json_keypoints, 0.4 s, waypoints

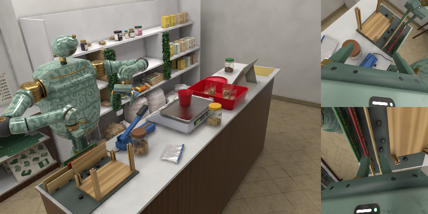R 356 -228 171, 0 -1 -100, 100 0 0, 28. L 388 91 307, 31 -62 -72, -90 -45 0, 110. Base. Camera 1421 -816 942, -56 70 -44, 79 61 -5
{"right": {"points": [355.0, -226.9, 291.4, 331.4, -227.6, 171.3, 379.8, -227.7, 171.5]}, "left": {"points": [351.4, 165.5, 392.9, 330.1, 61.7, 307.0, 446.5, 119.5, 306.5]}, "base": [0.0, 0.0, 0.000]}

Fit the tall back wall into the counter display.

{"right": {"points": [355.0, -227.0, 253.3, 332.1, -227.4, 133.0, 380.5, -227.4, 133.5]}, "left": {"points": [351.5, 165.6, 392.8, 330.2, 61.6, 306.9, 446.6, 119.5, 306.4]}, "base": [0.3, 0.1, 0.000]}
